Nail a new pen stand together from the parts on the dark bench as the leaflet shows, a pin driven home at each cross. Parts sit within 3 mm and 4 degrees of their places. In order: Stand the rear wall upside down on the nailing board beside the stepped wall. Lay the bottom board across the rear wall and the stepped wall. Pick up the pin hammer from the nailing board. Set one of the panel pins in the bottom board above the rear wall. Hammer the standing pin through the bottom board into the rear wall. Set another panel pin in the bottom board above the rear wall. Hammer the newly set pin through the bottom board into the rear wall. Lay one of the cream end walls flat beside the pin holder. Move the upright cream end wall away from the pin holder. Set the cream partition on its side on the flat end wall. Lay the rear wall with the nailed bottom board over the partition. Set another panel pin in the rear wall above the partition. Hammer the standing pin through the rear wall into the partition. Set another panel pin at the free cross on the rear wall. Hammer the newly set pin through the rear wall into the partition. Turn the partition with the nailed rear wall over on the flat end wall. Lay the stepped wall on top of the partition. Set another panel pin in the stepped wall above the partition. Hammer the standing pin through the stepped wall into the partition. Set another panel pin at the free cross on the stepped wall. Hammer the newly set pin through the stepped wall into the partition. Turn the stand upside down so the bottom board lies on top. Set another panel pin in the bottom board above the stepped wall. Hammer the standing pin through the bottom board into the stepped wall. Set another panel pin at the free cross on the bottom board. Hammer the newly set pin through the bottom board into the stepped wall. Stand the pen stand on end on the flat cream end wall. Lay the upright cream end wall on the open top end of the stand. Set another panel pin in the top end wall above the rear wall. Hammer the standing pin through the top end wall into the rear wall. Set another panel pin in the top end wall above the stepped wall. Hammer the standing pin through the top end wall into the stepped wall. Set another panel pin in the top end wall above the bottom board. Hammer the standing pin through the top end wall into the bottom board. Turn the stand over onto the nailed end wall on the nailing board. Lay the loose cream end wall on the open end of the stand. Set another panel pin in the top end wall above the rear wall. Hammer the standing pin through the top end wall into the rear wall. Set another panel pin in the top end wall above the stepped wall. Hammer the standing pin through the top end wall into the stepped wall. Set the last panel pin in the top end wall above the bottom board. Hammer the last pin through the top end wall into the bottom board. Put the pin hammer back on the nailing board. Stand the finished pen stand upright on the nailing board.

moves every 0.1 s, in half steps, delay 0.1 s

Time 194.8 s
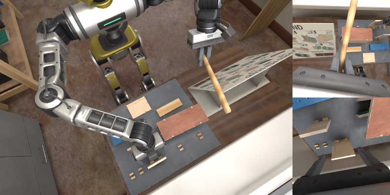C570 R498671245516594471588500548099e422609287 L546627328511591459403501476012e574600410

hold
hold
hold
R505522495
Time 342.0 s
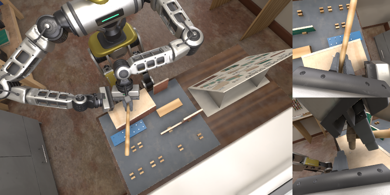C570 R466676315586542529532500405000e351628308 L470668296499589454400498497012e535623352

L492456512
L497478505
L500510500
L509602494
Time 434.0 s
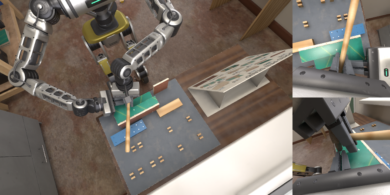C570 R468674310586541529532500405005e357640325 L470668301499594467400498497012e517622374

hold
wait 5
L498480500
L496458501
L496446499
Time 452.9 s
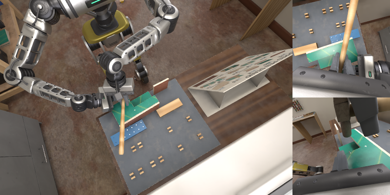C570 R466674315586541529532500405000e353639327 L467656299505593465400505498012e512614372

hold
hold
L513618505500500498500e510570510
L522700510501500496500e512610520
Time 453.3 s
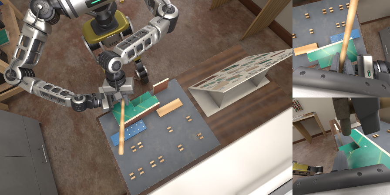C570 R466674315586541529532500405000e353639327 L468657298505593464400505498012e512613372

L509560504e506530507
R500500498500500500500 L499502496498500500500
hold
L498502500
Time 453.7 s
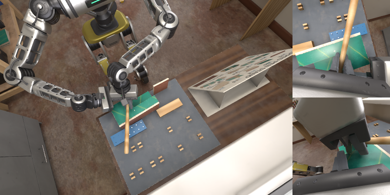C570 R466674315586541529532500405000e353639327 L469672299505594465400505498012e513623373

hold
hold
R502504500 L498482498
R502506500 L495460497
R502506500 L493436495498500500500
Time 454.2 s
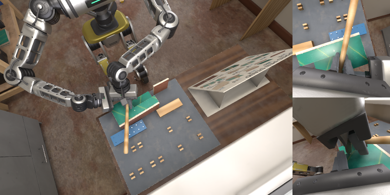C570 R466674315586541529532500405000e353639327 L469670299505594465400505498012e513623373

L491428496
L491436496498498502500
L495452495
L500476498
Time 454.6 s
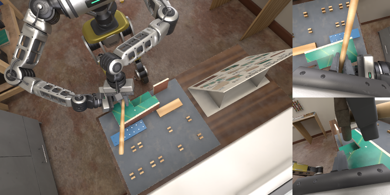C570 R466674315586541529532500405000e353639327 L467657298504593464400504498012e512616372

L502512500
L513626503
L522700510
L507552505
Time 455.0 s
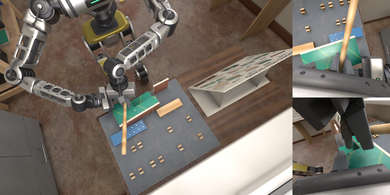C570 R466674315586541529532500405000e353639327 L469672299504594465400504497012e513619372

L493388497
L486384482
L494468499
L506550501
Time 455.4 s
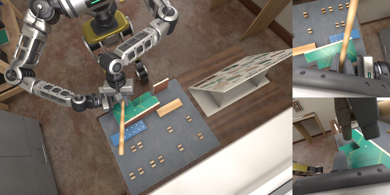C570 R466674315587541529532500405000e353639327 L467658298504593464400504498012e512616372

L508568500
L504560501
L502546502
L502530500
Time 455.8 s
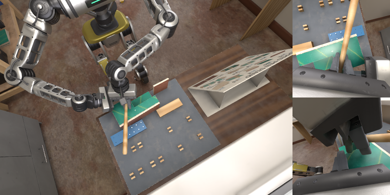C570 R466674315587541529532500405000e353639327 L468670298504593464400504497012e513622373

L500520500
L500512500
hold
hold
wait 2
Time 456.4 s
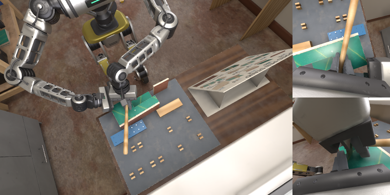C570 R466674315587541529532500405000e353639327 L468673298504593465400503498012e513623373

L500492500
L500468500
L500436498
L498422500
L496430501
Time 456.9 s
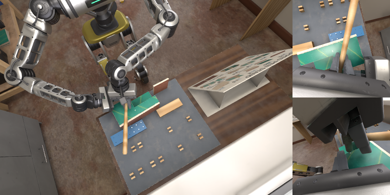C570 R466674315587541529532500405000e353639327 L468666298504593464400503497012e513620372

L498450500
L500474498
L502512500
L513624505
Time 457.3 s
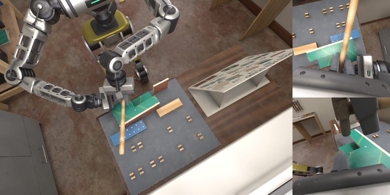C570 R466674315587541529532500405000e353639327 L468655299504593464400503497012e513614372

L522698510
R500506500 L507552503
L495390497
L487388484
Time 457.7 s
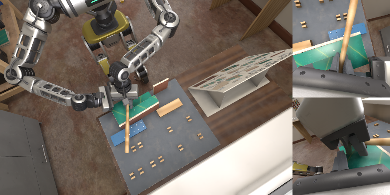C570 R466674315586541529532500405000e353639327 L470672300503594466400503497012e514623373

L494468501
L504548501
L506566499
L502560502
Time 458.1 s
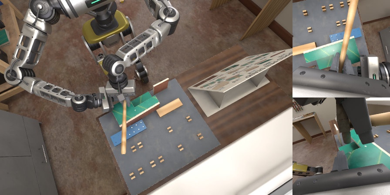C570 R466674315587541529532500405000e353639327 L468663299504593464400504497012e513618372

L502544502
L502528500
L502520500
L500512500
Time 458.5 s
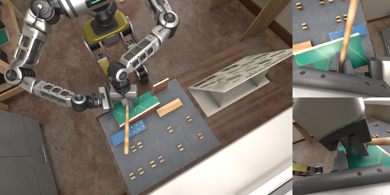C570 R466674314587541529532500405000e353639327 L469673299504593464400503497012e514623373

L502512500
hold
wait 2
L503502495
L506494491
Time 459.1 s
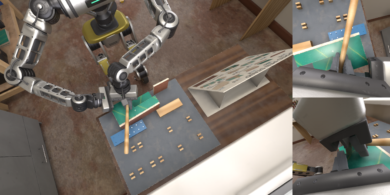C570 R466674315587541529531500405000e353639327 L469673299504594465400503498012e513623373

L511494483498500500500
L512496479
L507500486
hold
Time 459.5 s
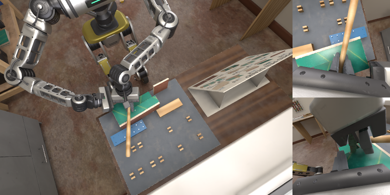C570 R466674315587541529532500405000e353639327 L471672295504593464400503497012e513623373

L500510500
L500520500
L500516500
hold
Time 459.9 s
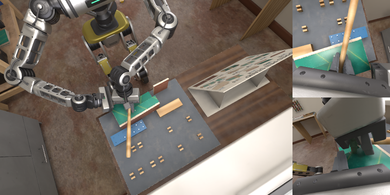C570 R466674315587541529532500405000e353639327 L471674295504593464400503498012e512623373

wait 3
L496490503
L493466506
L490432510
L486418513e504468499
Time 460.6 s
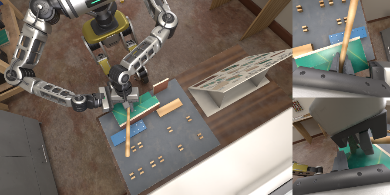C570 R466674315587541529532500405000e353639327 L470671296504593464400503498012e513622373

L488428511
L491450508
L497474505
L500512502
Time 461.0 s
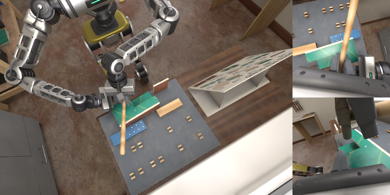C570 R466674314587541529532500405000e353639327 L468657298504593464400503497012e513616372

L513624505
L520696510
L507550503
R500500498500500500500 L500506498
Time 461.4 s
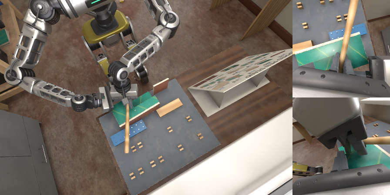C570 R466674315586541529532500405000e353639327 L469673300503594465400502498012e514624374

hold
hold
hold
hold
R500492500 L500476500
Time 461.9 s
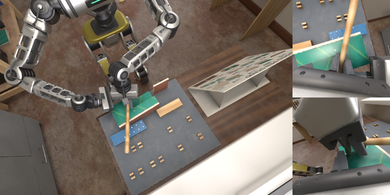C570 R466674314587541529532500405000e353639327 L469673299504593464400503497012e514624374

R500484500 L500452500
R500484500 L500436498
L498446500
L500466500
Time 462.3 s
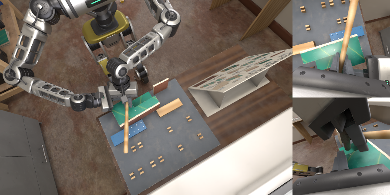C570 R466672314586541529532500405000e353638326 L469665299504593464400503497012e515620373

hold
hold
hold
hold
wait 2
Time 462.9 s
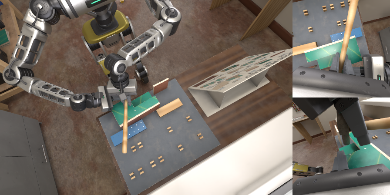C570 R466672314586541529532500405000e353638326 L469661299504593464400503498012e515618373

R498500502
hold
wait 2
R502506498
R503512495
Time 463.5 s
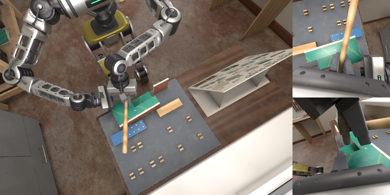C570 R466672315586541529532500405000e353638326 L469661299504593464400503498012e515618373

R503516495
R502514498
R500510500
hold
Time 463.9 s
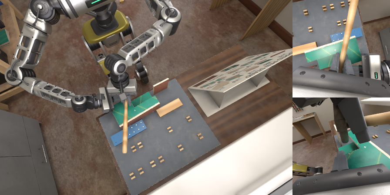C570 R467674314587541529532500405000e354640326 L469661300504593464400503498012e515618373

hold
L495488497500500502500
L491476494
L488470492500500502500
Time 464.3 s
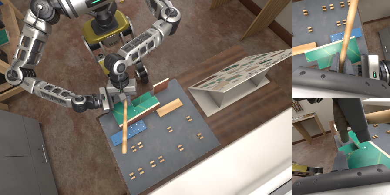C570 R467674314587540529532500405000e354640327 L469659299503593464400502497012e514618373

L491476494500500502500
L495484497
L502514500
L513620503
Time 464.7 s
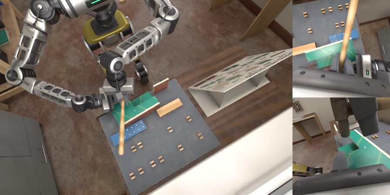C570 R467674314587540529532500405000e354640327 L467655298502593464400501498012e512615372

L520694510
L505550503
R500502498500500500500 L500502498498500500500
hold
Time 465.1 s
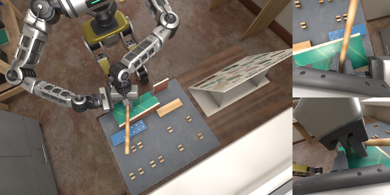C570 R467674314587540529532500405000e354640327 L469673299502593464400501497012e514624374

hold
hold
hold
L500512500
L502520500
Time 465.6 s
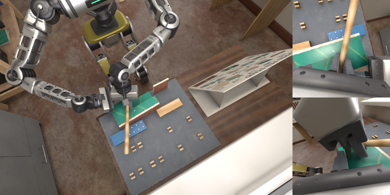C570 R467674314587540529532500405000e354640327 L469673299501593464400501498012e514624374

L504528499
L504536499
hold
L506536499
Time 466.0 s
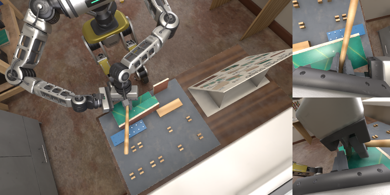C570 R466674314587540529532499405000e354640327 L468673298500593464400500498012e514625374

hold
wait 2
L508544498
L508550498
L508552498
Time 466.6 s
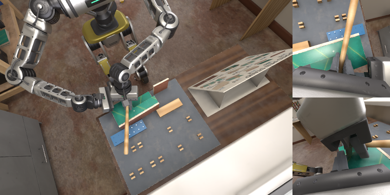C570 R466674314587540529532499405000e354640327 L468673298500594465400499498012e514625373

hold
hold
hold
hold
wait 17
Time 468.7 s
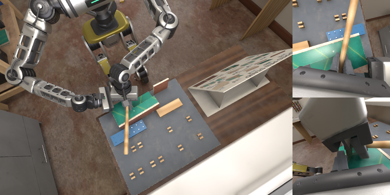C570 R466674314587540529532499405000e354640327 L468674298500594465400499498012e513625373

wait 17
L508546498
L508536498
L506524501
L504516501
L502508500
R500502500
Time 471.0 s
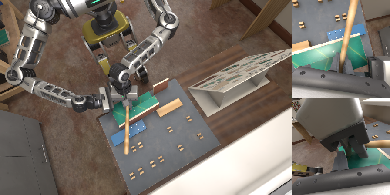C570 R467674314587540529532500405000e354640327 L469674299501594465400500498012e514625374

L500508500
hold
hold
hold
